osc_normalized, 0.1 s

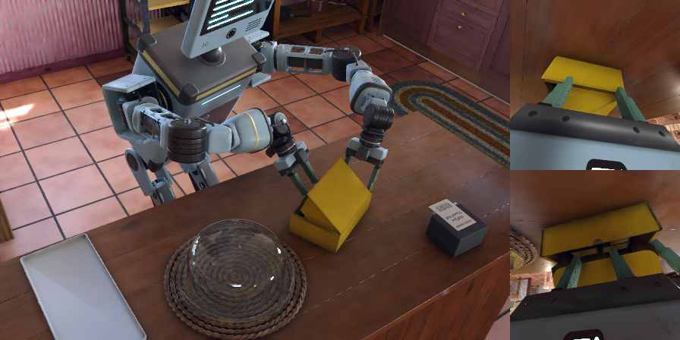R 543 -12 102, 64 12 -76, -17 99 2, 53. L 620 135 80, 6 -37 -93, 99 15 0, 78. Base. Camera 1181 -1027 1104, -50 60 -63, 74 67 5

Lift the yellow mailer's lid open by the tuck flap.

[0.000, 0.000, 0.000, 0.000, 0.000, 0.000, 0.04, 0.000, 0.000, 0.000, 0.000, 0.000, 0.000, -0.42, 0.000, 0.000, 0.000]
